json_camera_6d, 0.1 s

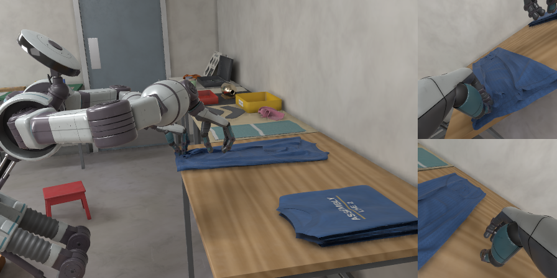R 32 33 1570, 5 96 29, 99 -9 10, 30, tips 21 32 153, 30 83 155, 6 83 154. L -124 59 1888, 29 91 29, -95 32 -4, 0, tips 21 -51 153, 31 -61 154, 4 -59 153. Base. Camera 608, -5 -96 -28
{"right": {"position": [0.032, 0.033, 1.570], "rotation": [-0.121, -0.284, 0.951, 0.991, -0.085, 0.101], "gripper": 0.030, "thumb": [0.021, 0.032, 0.153], "index": [0.030, 0.083, 0.155], "middle": [0.006, 0.083, 0.154]}, "left": {"position": [-0.124, 0.059, 1.888], "rotation": [0.132, 0.264, -0.955, -0.948, 0.316, -0.044], "gripper": 0.000, "thumb": [0.021, -0.051, 0.153], "index": [0.031, -0.061, 0.154], "middle": [0.004, -0.059, 0.153]}, "base": [0.000, 0.000, 0.000]}

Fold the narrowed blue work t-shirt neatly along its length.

{"right": {"position": [0.032, 0.033, 1.570], "rotation": [-0.121, -0.284, 0.951, 0.991, -0.085, 0.101], "gripper": 0.031, "thumb": [0.021, 0.032, 0.153], "index": [0.030, 0.084, 0.154], "middle": [0.006, 0.083, 0.154]}, "left": {"position": [-0.124, 0.056, 1.887], "rotation": [0.132, 0.264, -0.955, -0.947, 0.317, -0.044], "gripper": 0.000, "thumb": [0.026, -0.086, 0.136], "index": [0.028, -0.037, 0.142], "middle": [0.007, -0.049, 0.148]}, "base": [0.000, 0.000, 0.000]}
